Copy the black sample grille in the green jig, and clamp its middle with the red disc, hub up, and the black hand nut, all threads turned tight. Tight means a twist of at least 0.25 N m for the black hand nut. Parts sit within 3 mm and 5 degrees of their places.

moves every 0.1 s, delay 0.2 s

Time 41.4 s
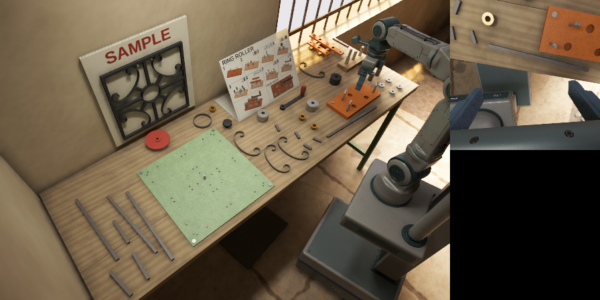C552 R643716506500600500559500581110e673651423

hold
R500498500
R500494500e500494500
R500488500e500487500
R500483500e500481500
R500478500e500479500
R500473500e500478500
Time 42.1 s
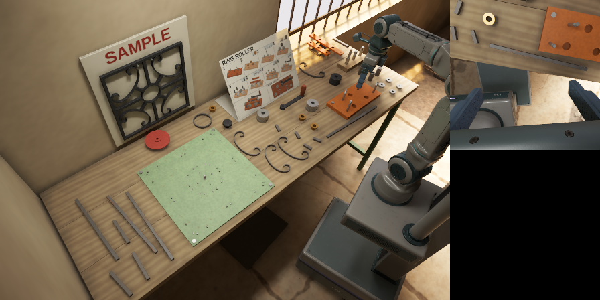C552 R643712506500600500559500581110e673647423

R500473500e500478500
R500476500e500478500
R500479500e500478500
R500479500e500478500
R500478500e500478500
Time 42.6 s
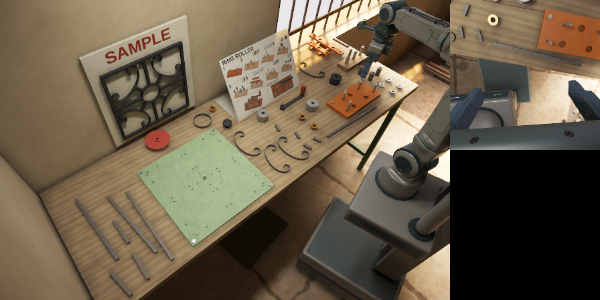C552 R643699506500600500559500581110e673635423

R500477500e500478500
R500478500e500478500
R500478500e500478500
R500479500e500478500
R500479500e500478500
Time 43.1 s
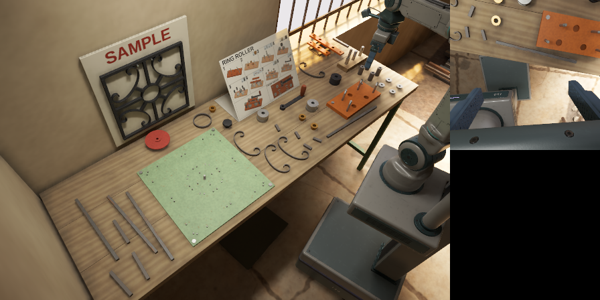C552 R643687506500600500559500581110e673624423

R500479500e500478500
R500479500e500478500
R500478500e500478500
R500478500e500478500
R500480500e500478500
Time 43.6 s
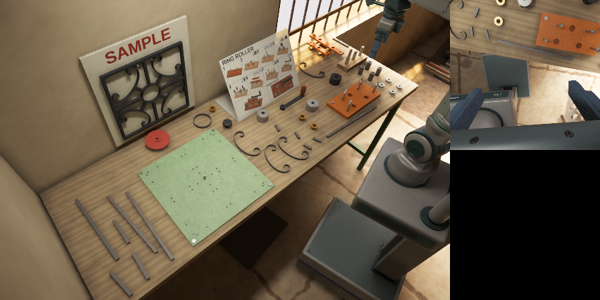C552 R643676506500600500559500581110e673613423

R500486500e500479501
R500493500e500487500
hold
hold
hold
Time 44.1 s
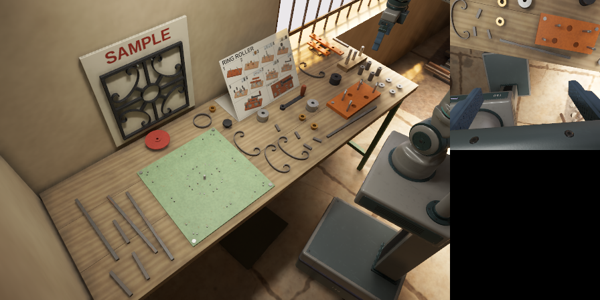C552 R643670506500600500559500581110e673605423

hold
hold
R497506497500495500500
R493515492500489500500
R488527486500481500500
R484536481500474500500
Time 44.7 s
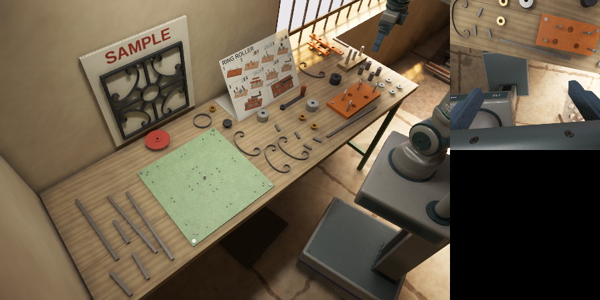C552 R642673505500600500553500585110e673605423

R481544478500469500500
R479547476500466500500
R479548476500465500500
R479548476500465500500
R479548476500465500500
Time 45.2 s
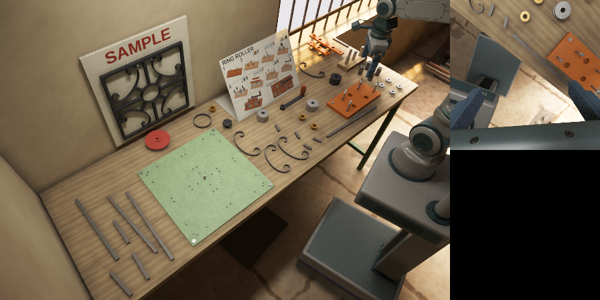C552 R632695494500600500500500600110e673605422

R479548476499466501500
R480545477499468501500
R482541479500471500500
R486531483500477500500
R491521488500484501500
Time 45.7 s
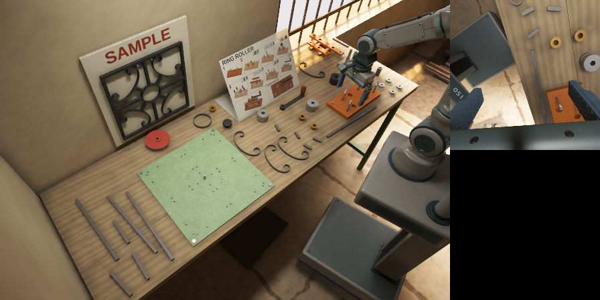C552 R622719482500600500445501583110e666605429

R496510495500492501500
hold
hold
hold
R506505506500501500460
R514511514500502500460
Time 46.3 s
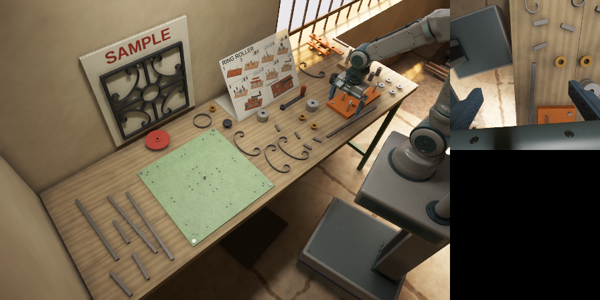C552 R619725479500600500433500574110e663606432

R525519525500503500460
R534525534500505500473
R539530539500505500500
R541531541501505500500
R540530540501505500500
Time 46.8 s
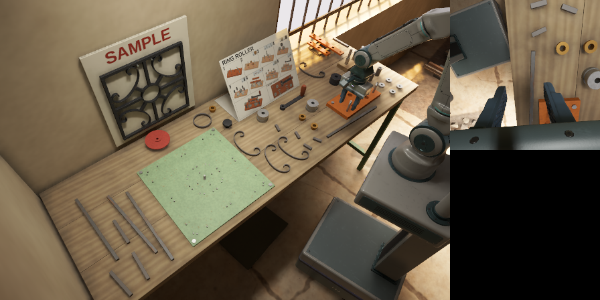C552 R631734490500600499437500577044e660608443

R538528537501505500500
R530522529
R520515520501502500500
R510507510
hold
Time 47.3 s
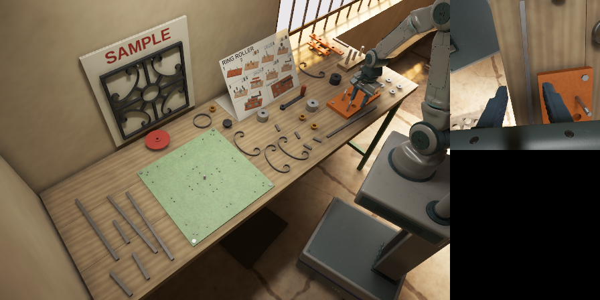C552 R649747507500600500442500582044e659615461

R500500500
hold
R500501500500500500478
R502510502
R504521503
